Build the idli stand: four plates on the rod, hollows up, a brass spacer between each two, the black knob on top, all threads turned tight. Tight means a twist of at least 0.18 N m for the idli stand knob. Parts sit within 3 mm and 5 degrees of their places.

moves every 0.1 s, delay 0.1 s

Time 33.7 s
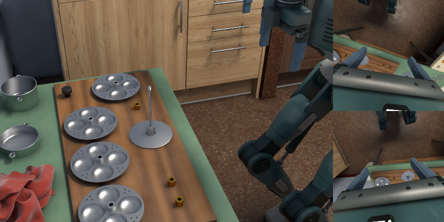C537 R547636549500600499539499408110e541594622 L564637476501600500539500408110e624595434

hold
B501502498
B504506493
B507513485
B511519478
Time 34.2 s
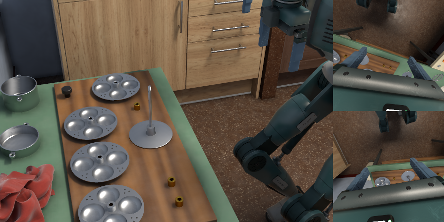C537 R547636548500600499538499407110e542594622 L563637476501600500538500408110e623595433

B514524472
B517528467
B519532463
B521534461
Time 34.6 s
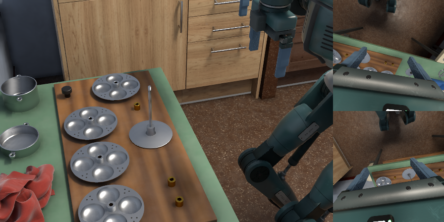C537 R545636544500600499529499404110e546594618 L555637470501600500530500405110e612595423

B521535459
B521534459
B520533461
B518530465
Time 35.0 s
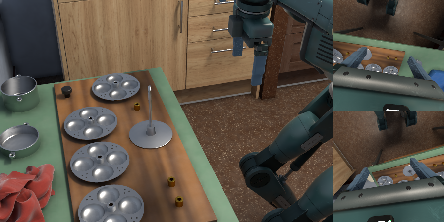C537 R542636538500600499518499402110e552594612 L543637463501600500518500402110e594595410

B515527469
B513522474
B510516481
B506510488
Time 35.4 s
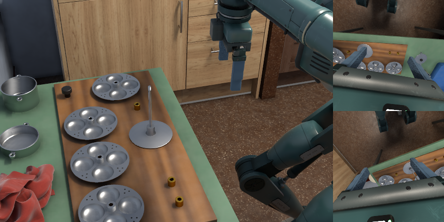C537 R539636533500600499509499400110e556594606 L533638459501600500509500400110e579595401

hold
hold
hold
hold
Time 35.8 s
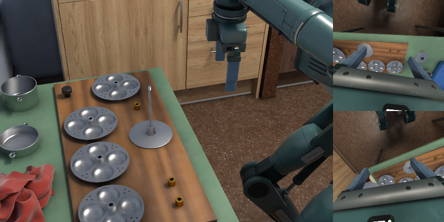C537 R539636533500600499507499400110e557594604 L532637459501600500508500400110e575595399

hold
hold
hold
R496503498499503500460 L498504500501495500460
R490506496498508499460 L496508499503489500460
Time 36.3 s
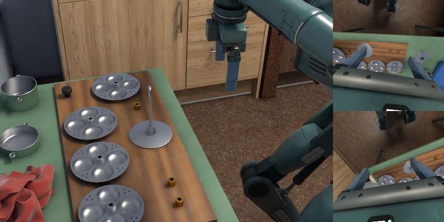C537 R539636533500600499507499400110e557594605 L532637459501600500508500400110e575595399

R481511493495515498460 L493516497507480499460
R472516489493521497460 L489523496510471499500
R464521485491528497460 L485530496512463499500e507515484
R459525483490532497461 L483533496513458499460e510515483
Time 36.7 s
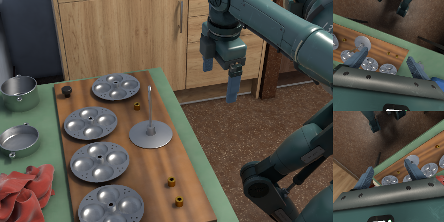C537 R529641529502600491482491402078e554597604 L528645458500599511542510410100e576599396

R457526483490533496500 L482534495514455499460e511517483
R456525483490534496500 L481534494515455499460e512519483
R455525483489534497500 L481534493515455499467e511518485
R455525483489534497500 L481534493514454499500e510516487
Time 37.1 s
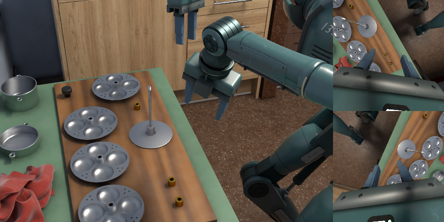C537 R511652522499597476437481425044e549602601 L521660456489595528588523458064e580606389

R455525483489534496500 L481534493514454499500e508513490
R454525483489534496500 L480534492515454499500e506512492
R454525483489534497500 L480534491515454499500e503517492
R454525483490534497500 L480534490515455499500e499519494
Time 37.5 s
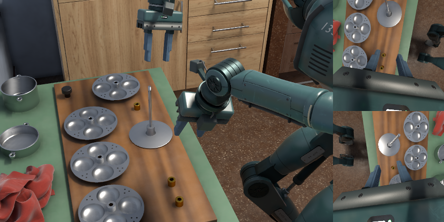C537 R491663516490593463408477468044e543608596 L512675452469589533593522528044e583612384

R455524484490534497500 L481534490514456499500e495528494
R455524485490533497500 L483533490514456499500e493533495
R455524485489533497500 L485531491513459500500e492530498
R454525485489534496500 L487526492511464500500e490522502
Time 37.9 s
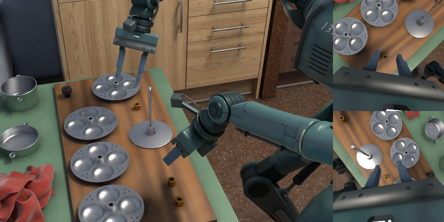C537 R474673511477588459403480512044e537613587 L506688449454585526563511577044e581624382

R454525485489534496500 L491519495508474500500e491512503
R456526486489534497500 L495512497506484500500e494507503
R463526488490532497500 L498506498503492500500
R471525491492528497500
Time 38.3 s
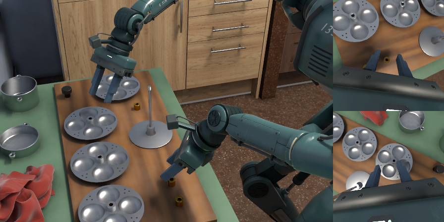C537 R453685505460583462424493564044e532621574 L502698447445582516527499596044e578630383

R481520494494520498500
R490514497496512499500
R496507499498506500500
hold
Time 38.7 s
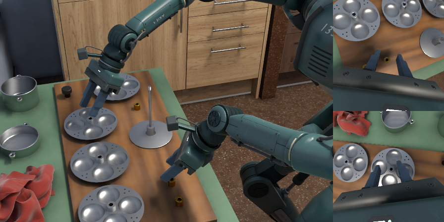C537 R446693503453582467443501582044e530627564 L502697446445582515526500596044e578630383

hold
hold
R500505501501500500500
R500510501
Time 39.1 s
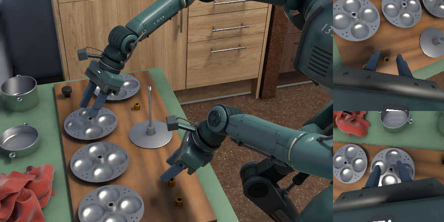C537 R446693503452582467443500583044e530627563 L502697446445582516527500596044e578630383

R500515501501500500500
R501517501
R501516501
R500512500
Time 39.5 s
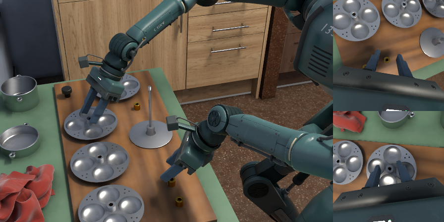C537 R446700503453582468444499583044e530630563 L502697446445582516527500596044e578630383

R500507500
hold
hold
R500499501500500500460
R500499500500500500460
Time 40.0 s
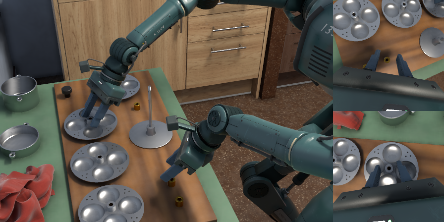C537 R446702503452582468443499582044e530632562 L502697446445582516527500596044e578630383

R500500500500500500460
R500500500500500500466
hold
hold
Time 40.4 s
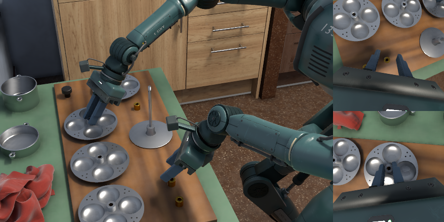C537 R446702503452582468443499582020e530632562 L502697446445582516527500596044e578630383

R500499500
R500496500
R500491500e501490499
R501483500e500486500
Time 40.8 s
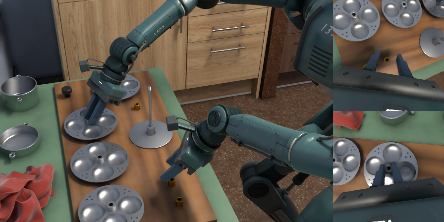C537 R446702503452582468443499582019e530632562 L502698446445582516527500596044e578630383

R502479499
R502482500
R501487499 L500500500
R501493499
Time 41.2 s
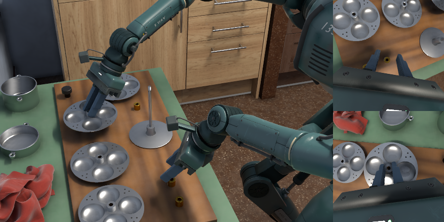C537 R447695503452582468444499583019e530626563 L502698446445582515527500596044e578630383

hold
hold
hold
R502494500
R505487499
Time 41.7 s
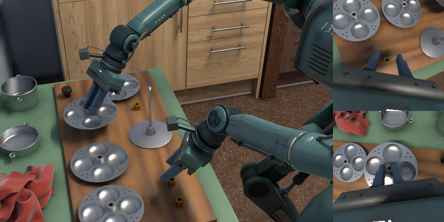C537 R447693503452582468443499582019e530625563 L502698446445582516527500596044e578630383

R509474499501499500500
R512464498
R514455497
R517454496500499500500
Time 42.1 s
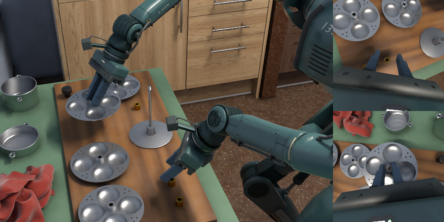C537 R450683502453582468443499582019e532617566 L502698446445582516527500596044e578630383

R519454496
R523457496
R532467494500499500500
R541479492e519467508
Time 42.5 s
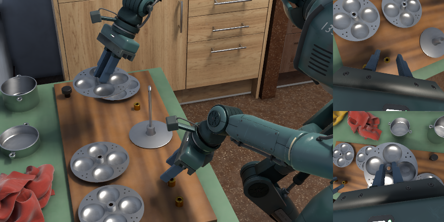C537 R459664501453582468442499582019e537604570 L502698446445582516527500596044e578630383

R546490491
R548497491
R544502492e514483505
R537503493500499500500e509490505
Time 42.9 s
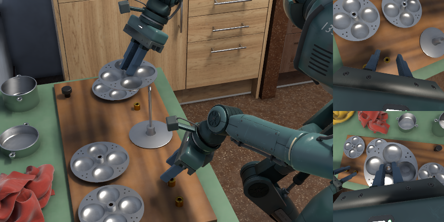C537 R477658496453582467442499581019e546590572 L502698446445582516527499596044e578630383

R523506495e505494501
R511508498
R504507500
R501503500
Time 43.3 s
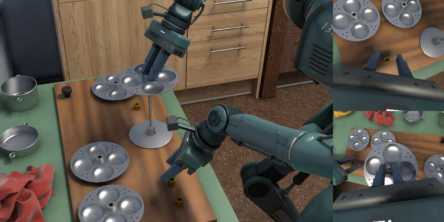C537 R488660494453582467441499581019e548587573 L502697446445582516527500596044e578630383

hold
hold
R499504498500500499500 L502505500
R499508497499500499500 L504511501499500499500
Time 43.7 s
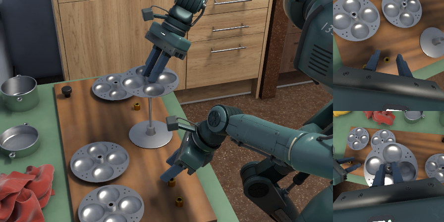C537 R488661494453582467441499581019e548587573 L502698446445582515527500596044e578630383

R500511497 L504516500
R500510499e495507500 L503517500
R500510500e493509503 L501515500
R500510500e493509503 L500512501500500500460
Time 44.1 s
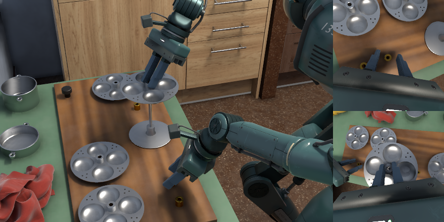C537 R488666493454582466441500581019e546590572 L504704446446583515526500596044e577632383

R500510500e494508502 L500507500500500500460
R500510500e494509502 L501503500500500500460
R500512500e493511503
R500516500e493511501 L500500500
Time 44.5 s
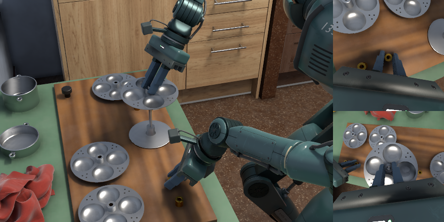C537 R488670493454582466441500581019e544593573 L504707447446583515527500596018e576634384

R500524500e489518502
R500531500e488521500 L500499500
R500536500e488523499 L500496500
R501536500e487527500 L500492500
